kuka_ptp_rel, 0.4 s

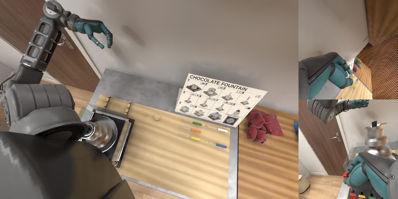R joints -51 7 -72 98 -31 -19 42, -173 263 179, -46 59 -66, 77 64 3, 2, tips 15 34 124, 16 58 126, 7 44 64, -10 42 57. L joints -45 39 68 106 132 -90 6, 257 493 465, 0 -94 -34, -100 0 1, 14, tips 15 -32 124, 21 -61 125, 4 -61 125, -13 -61 122. Torso joints 530. Base. Head 57 68. Camera 191 48 869, 20 31 -93, 84 -54 0

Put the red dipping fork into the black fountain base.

R: PTP_REL {A1 0.38, A2 -0.14, A3 0.34, A4 -0.91, A5 0.25, A6 0.75, A7 0.13}
R: GRIP(0.0)
L: GRIP(14.1)
